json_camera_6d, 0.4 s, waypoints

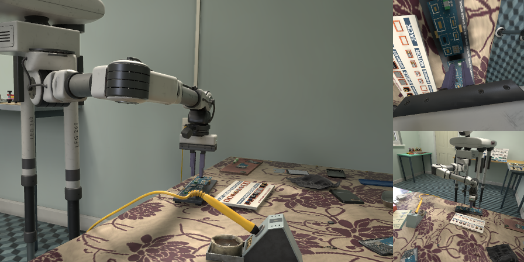R 2 130 1177, -4 99 11, -98 -6 21, 15. Base. Camera 332, 4 -99 -12
{"arm": {"position": [0.002, 0.130, 1.177], "rotation": [-0.212, 0.103, -0.972, -0.976, -0.064, 0.206], "gripper": 0.015}, "base": [0.000, 0.000, 0.000]}

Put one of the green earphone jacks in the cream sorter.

{"arm": {"position": [-0.001, 0.150, 1.184], "rotation": [-0.222, 0.111, -0.969, -0.974, -0.070, 0.215], "gripper": 0.015}, "base": [0.000, 0.000, 0.000]}
